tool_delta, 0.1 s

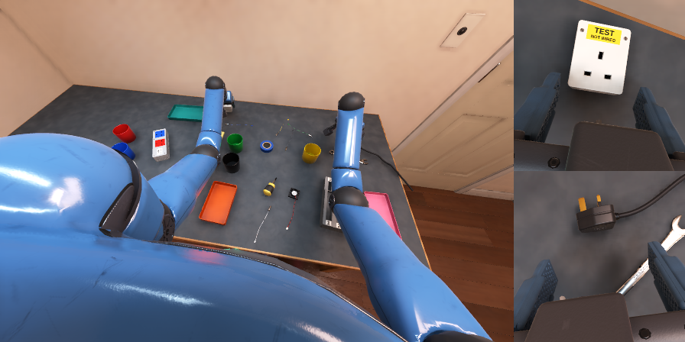R 402 545 537, 43 87 25, 50 0 -87, 94. L -167 580 791, 0 81 59, 100 0 0, 76. Base. Camera 635, 0 84 54, 100 0 0

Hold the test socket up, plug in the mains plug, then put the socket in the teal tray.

R500500501 L498499517500500500500 B500500500
